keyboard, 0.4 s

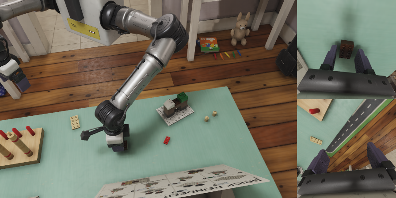R -521 610 590, 0 100 0, -85 0 52, 94. L -147 764 414, 0 100 0, -7 0 100, 46. Base. Camera 805, -4 78 62, 100 5 0

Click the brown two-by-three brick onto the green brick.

L> f19
